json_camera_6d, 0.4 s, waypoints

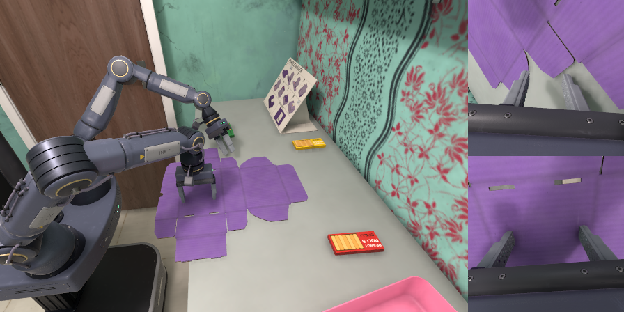R -118 137 828, 4 81 58, -99 9 -6, 92. L -23 -23 1006, 46 88 9, -52 19 83, 46. Base. Camera 1402, -4 -81 -58
{"right": {"position": [-0.118, 0.137, 0.828], "rotation": [0.105, 0.572, -0.813, -0.994, 0.094, -0.062], "gripper": 0.092}, "left": {"position": [-0.023, -0.023, 1.006], "rotation": [-0.715, 0.431, -0.551, -0.524, 0.192, 0.830], "gripper": 0.046}, "base": [0.000, 0.000, 0.000]}

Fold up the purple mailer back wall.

{"right": {"position": [-0.119, 0.136, 0.827], "rotation": [0.105, 0.572, -0.813, -0.987, 0.157, -0.017], "gripper": 0.092}, "left": {"position": [-0.022, -0.022, 1.006], "rotation": [-0.715, 0.431, -0.551, -0.524, 0.192, 0.830], "gripper": 0.046}, "base": [0.000, 0.000, 0.000]}
